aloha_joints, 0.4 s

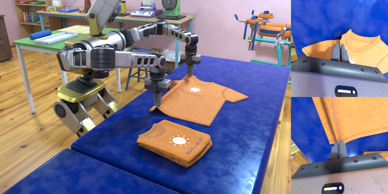R joints 105 22 -108 104 -80 75 -13, 404 -46 49, 1 1 -100, 100 3 1, 4. L joints 111 78 -114 107 93 -84 -60, 393 389 49, 1 -1 -100, 100 2 1, 4. Torso joints 229. Base. Camera 922 -1038 615, -46 78 -43, 87 50 -1
[1.937, 1.358, -1.997, 1.871, 1.624, -1.471, -1.054, 0.04, 1.834, 0.384, -1.885, 1.813, -1.392, 1.302, -0.228, 0.04, 0.229, 0.000, 0.000, 0.000]

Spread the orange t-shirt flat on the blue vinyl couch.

[2.017, 1.415, -1.914, 1.943, 1.615, -1.543, -1.031, 0.04, 1.953, 0.415, -1.854, 1.889, -1.383, 1.327, -0.181, 0.05, 0.229, 0.000, 0.000, 0.000]
